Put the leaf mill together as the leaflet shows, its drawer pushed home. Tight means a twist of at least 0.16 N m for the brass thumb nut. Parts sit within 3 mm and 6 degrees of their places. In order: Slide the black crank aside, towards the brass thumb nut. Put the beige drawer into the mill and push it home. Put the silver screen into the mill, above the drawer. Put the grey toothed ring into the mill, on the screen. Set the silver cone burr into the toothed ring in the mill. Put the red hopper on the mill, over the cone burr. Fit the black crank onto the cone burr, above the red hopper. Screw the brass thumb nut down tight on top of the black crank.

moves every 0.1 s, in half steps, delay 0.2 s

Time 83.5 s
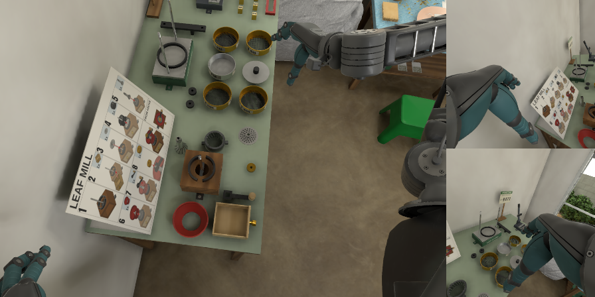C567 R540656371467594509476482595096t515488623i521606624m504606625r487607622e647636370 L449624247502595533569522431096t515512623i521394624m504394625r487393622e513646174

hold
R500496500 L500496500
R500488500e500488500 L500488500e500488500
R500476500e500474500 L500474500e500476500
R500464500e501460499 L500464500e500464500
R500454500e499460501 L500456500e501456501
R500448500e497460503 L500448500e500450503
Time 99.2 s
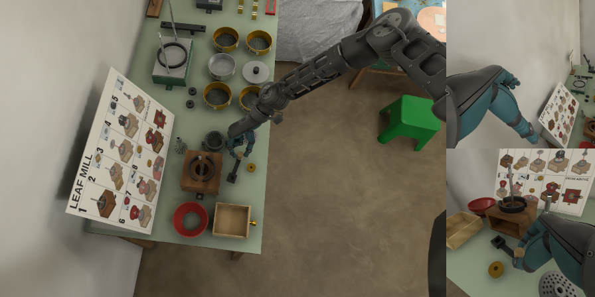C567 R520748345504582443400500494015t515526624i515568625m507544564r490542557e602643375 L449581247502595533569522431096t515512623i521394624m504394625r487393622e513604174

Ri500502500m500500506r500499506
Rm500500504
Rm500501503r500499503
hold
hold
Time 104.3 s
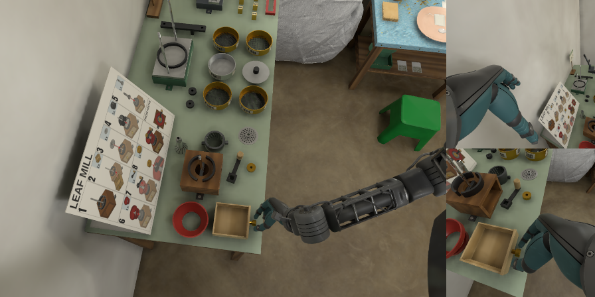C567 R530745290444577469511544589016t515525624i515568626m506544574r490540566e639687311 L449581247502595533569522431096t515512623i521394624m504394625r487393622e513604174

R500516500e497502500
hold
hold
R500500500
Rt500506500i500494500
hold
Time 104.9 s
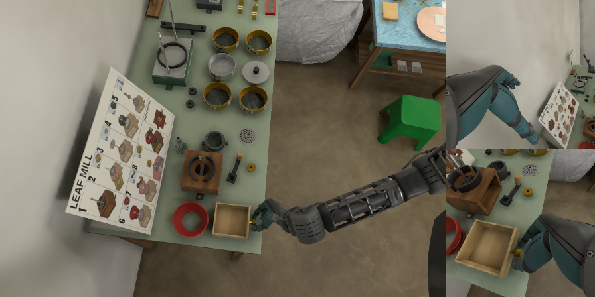C567 R529748290444577469511544589016t515525624i515568626m506544574r490540566e638687311 L449581247502595533569522431096t515512623i521394624m504394625r487393622e513604174

Ri500494500
Rt500504500i500494500
Rt500504500i501494500
Rt500506499i501493498
Rt502520493i504480492m500500497r500500497
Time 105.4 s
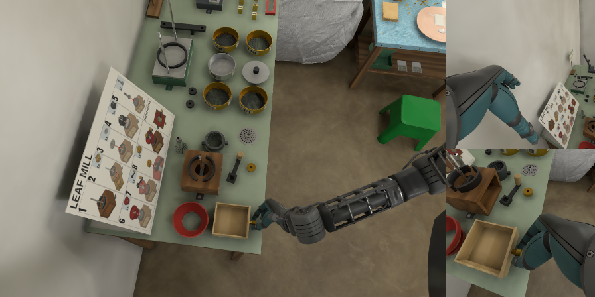C567 R529748290444577469511544589007t515530625i515561626m506544574r490540566e638687311 L449581247502595533569522431096t515512623i521394624m504394625r487393622e513604174

Rt504533485i506469484
Rt505536482i507466481m500500497r500500497
Rt505537482i507464480m500500497r500500497
Ri507464480m500500497r500500497
Rm500500497r500500497
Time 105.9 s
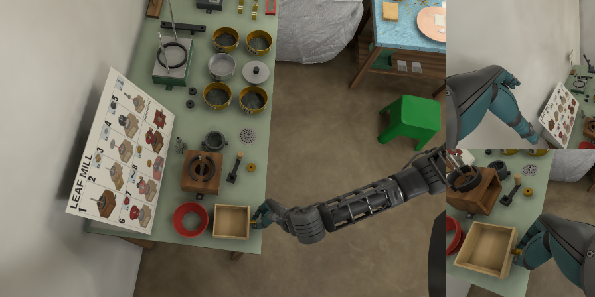C567 R529748290444577469511544589004t515533624i516559626m506544571r490540563e638687311 L449581247502595533569522431096t515512623i521394624m504394625r487393622e513604174

Rm500500497r500500497
R501496501
R510482505501502501500m500500497r500501497
R520468514501502504500
R526464541500500506500m500500497e537476536
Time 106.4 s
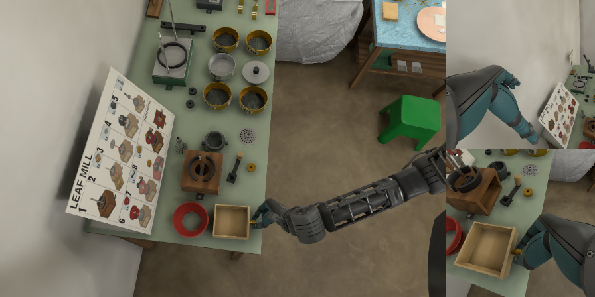C567 R530747290443576470511544589004t515533624i516559626m507544566r490540558e639687311 L449581247502595533569522431096t515512623i521394624m504394625r487393622e513604174

R526466571499500508500r500501499e540468558
R517480589501500510500e536466562
R513496593501500510500e529466560
R509506594m500501499r500501499e521466556
R509510591501500504500e515468551
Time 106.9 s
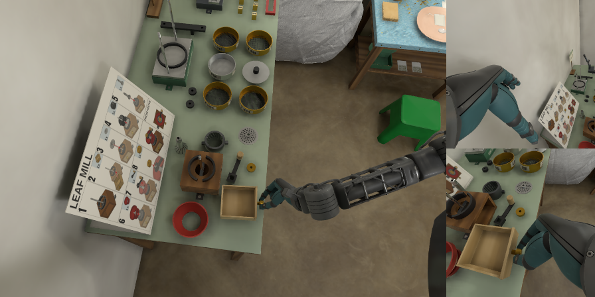C567 R536741308438572470508544589004t515533624i516559626m507544564r490542556e649679325 L449581247502595533569522431096t515512623i521394624m504394625r487393622e513604174

R507512574e510476539
R508512551e505482527
R505506527e503490513
hold
R500502500
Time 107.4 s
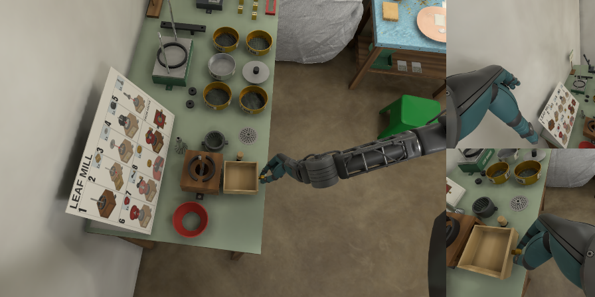C567 R538743325437571470507544590004t515533624i516559626m507545563r490543555e651673334 L449581247502595533569522431096t515512623i521394624m504394625r487393622e513604174

hold
hold
R497502503
R494504505499498499500
R491504505
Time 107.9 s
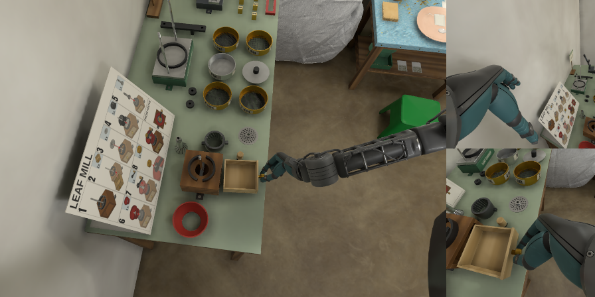C567 R537744326437572470508544590004t515533624i516559626m507545563r490543555e651673334 L449581247502595533569522431096t515512623i521394624m504394625r487393622e513604174

R491502505499498499500
R491502502
R491500505
R490500504
R490500504
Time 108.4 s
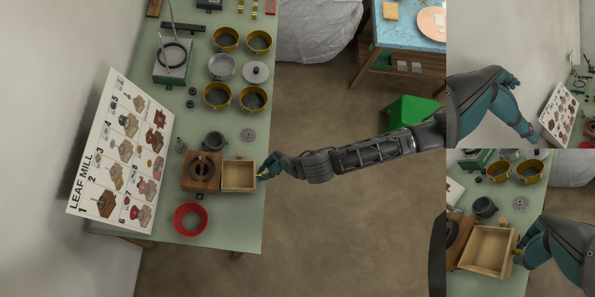C567 R535744327438572469507545589004t515533624i516559626m507545563r490543555e649674336 L449581247502595533569522431096t515512623i521394624m504394625r487393622e513604174

R490500501500502500500
R490500498500504500500t507536482
hold
hold
hold
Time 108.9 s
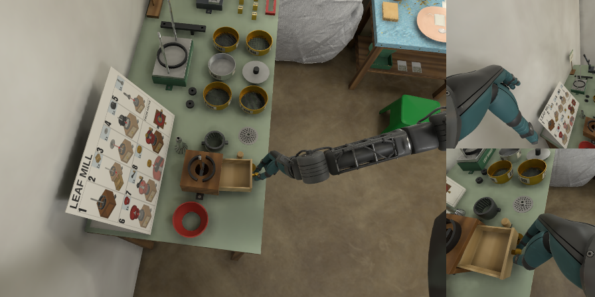C567 R533745327438572470508545589004t515533624i516559626m507545563r490543555e647676334 L449581247502595533569522431096t515512623i521394624m504394625r487393622e513604174

hold
R487500498499504501500
R473500494500508500500
R462498493500508500500e465526485
R456498496501508501500e461524489
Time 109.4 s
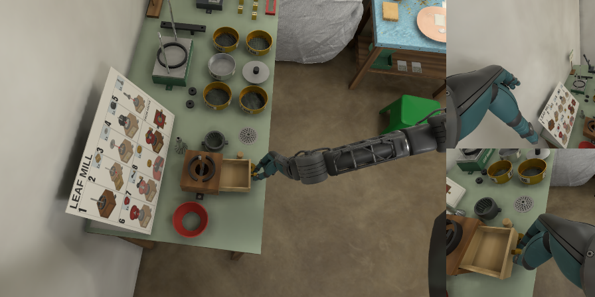C567 R530745326437572471511545589004t515533624i516559626m507545563r490543555e644678333 L449581247502595533569522431096t515512623i521394624m504394625r487393622e513604174

R452500500
R448500501500504500500
R446500505
R447500507
R458504507
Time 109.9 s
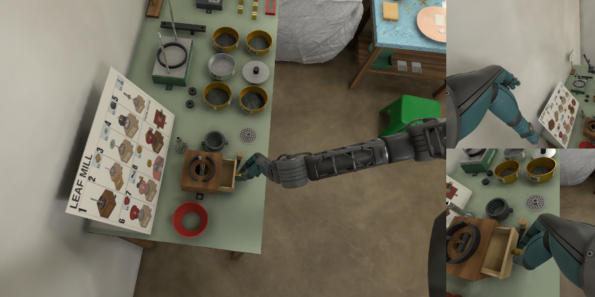C567 R517745326435572474515545588004t516533624i516559626m507545563r490543555e632684330 L449581247502595533569522431096t515512623i521394624m504394625r487393622e513604174

R470508505
R481506503e480504504
R486502502
R488500505
R490502501
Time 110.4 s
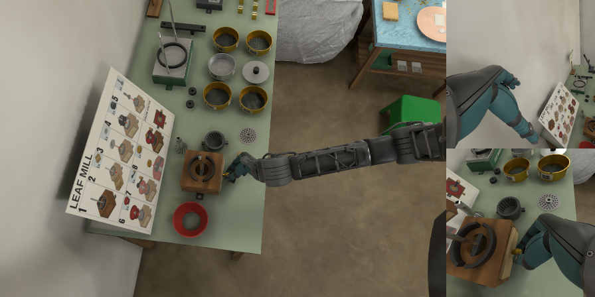C567 R508746327435572475515544588004t515533624i516559626m507545563r490543555e625686330 L449581247502595533569522431096t515512623i521394624m504394625r487393622e513604174

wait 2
Rt505532485i506469484
Rt504526490i503478491
Rt502507499i500499500m500499503r500500502
Rt501481503i498526502m500499504r500499505
Rt499463501i499537500m500499506r500499505
Rt499463499m499499508r500497507
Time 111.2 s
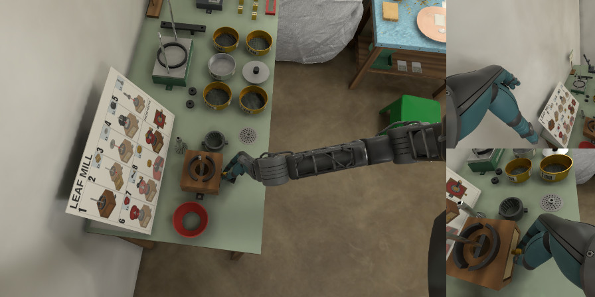C567 R508746328435572474515544588009t515530625i515565627m507544565r490542557e624687329 L449581247502595533569522431096t515512623i521394624m504394625r487393622e513604174

Rt500475497i501523496m499499507r500498507
Rt501486497i501512497r500499505
hold
hold
R506490510t500509501i500495502
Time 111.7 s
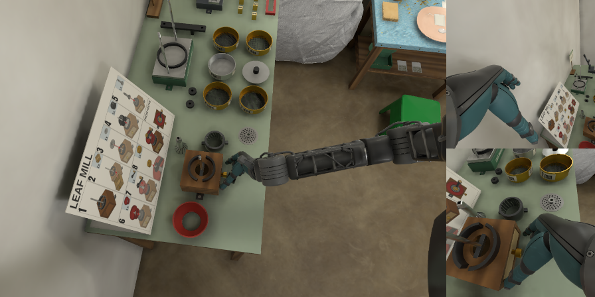C567 R507746328435572475515544588070t515489623i515605624m506543574r490540566e624687329 L449581247502595533569522431096t515512623i521394624m504394625r487393622e513604174

R514480519t500516500i500489501
R518480524501498499500t500514498i500489501
R517484525506494498500t500510493i500488496
R524484533512488495500t500511486i500488488
R531482544517484493500t501510485i501487483e525468550
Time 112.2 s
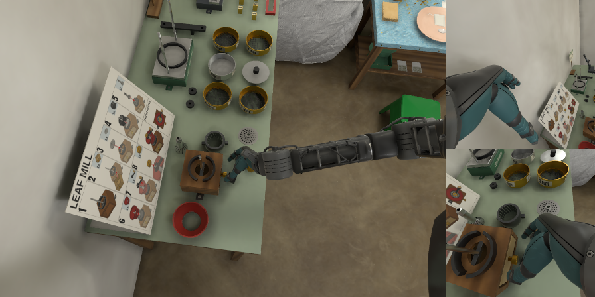C567 R511742332437573475513543589046t515506621i515591625m506543574r490540566e627684333 L449581247502595533569522431096t515512623i521394624m504394625r487393622e513604174

R538486555519480491500t501512489i501490487
R539492556522478491500t501511495i501490494
R542498556523476490500t500504500i500498499
R543502558523476490500t500507498i501492497m500500498r500500498e525450550
R542506559522478491500t500501500i501496500m500501500r500501500e524450548
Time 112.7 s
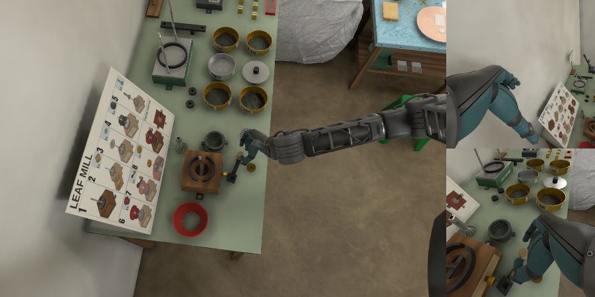C567 R521740346447582478498525597021t517522607i516573608m506543574r490540566e635674346 L449581247502595533569522431096t515512623i521394624m504394625r487393622e513604174

R540510558522478491500m500500501r500500501e520452541
R542512556522478489500t501500500r500500501e518454535
R539512556520480490500t501505498i501493498m500500499r500500499e515456532
R533512546517482493500t500501500i499500500m501500500r500500499
R526510536514486495500
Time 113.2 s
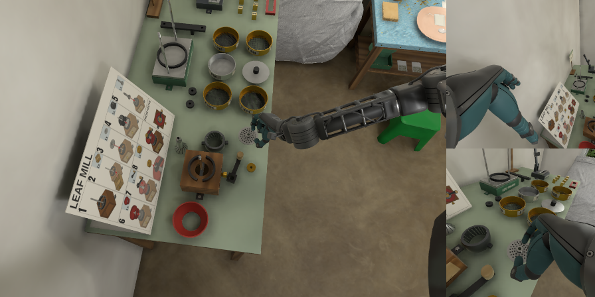C567 R533743362459590486479506598015t517525606i518568608m506543574r490540566e640661357 L449581247502595533569522431096t515512623i521394624m504394625r487393622e513604174

R520508525509492498500i499503501m500500501r500500501
R516506521i500501500
hold
R503500503
hold
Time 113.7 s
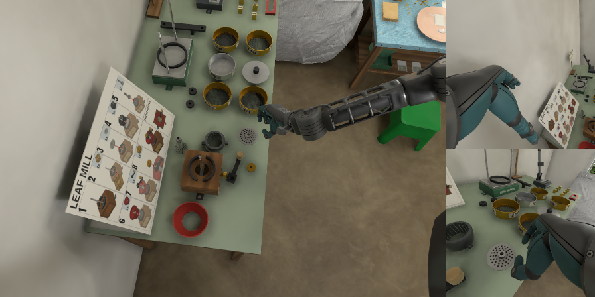C567 R538745369462592489473500596016t517525607i517569608m506543574r490540566e643657359 L449581247502595533569522431096t515512623i521394624m504394625r487393622e513604174

hold
R486518496
R469534492
R454540487e458544483
R454536487
R465528491
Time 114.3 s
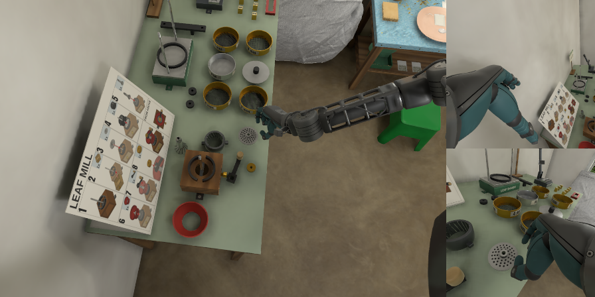C567 R534749368462592489473500596016t517525607i517569608m506543574r490540566e637663357 L449581247502595533569522431096t515512623i521394624m504394625r487393622e513604174

R481522493
R493520498
R499520501
R500514500
hold
